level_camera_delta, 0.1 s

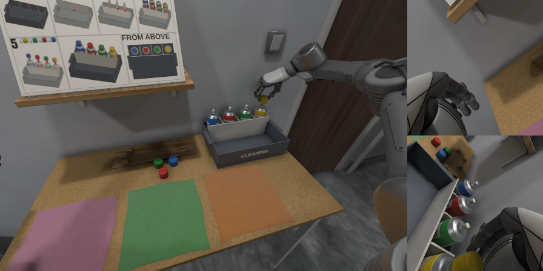R 289 341 729, -1 93 37, -100 -1 -2, 29, tips 15 29 134, 26 73 136, 7 73 136, -12 67 131. L -496 297 229, -13 99 -6, 40 -1 -92, 69, tips 12 -8 134, 25 -93 135, 6 -93 135, -11 -94 131. Base. Head -15 38. Camera 546, 0 62 79, 100 0 0

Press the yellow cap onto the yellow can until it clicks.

R500500503500500500485t503534487i497476492m500487496r500501500 L500500500500500500501t500500500i500500500m500500500r500500500 B500500500
